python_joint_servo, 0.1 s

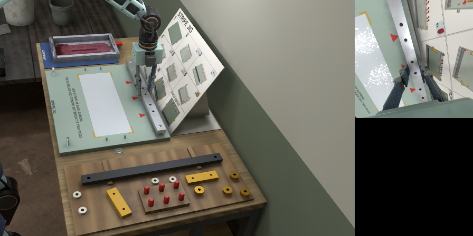R joints -35 64 -35 73 39 55 82, 619 157 55, 0 0 -100, 100 0 0, 29. Torso joints 429. Base. Camera 241 -1023 943, 32 71 -63, 94 -32 12
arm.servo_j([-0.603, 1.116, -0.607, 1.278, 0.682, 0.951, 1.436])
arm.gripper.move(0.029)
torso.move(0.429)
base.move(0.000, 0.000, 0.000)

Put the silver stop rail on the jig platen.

arm.servo_j([-0.604, 1.118, -0.604, 1.284, 0.684, 0.942, 1.434])
arm.gripper.move(0.000)
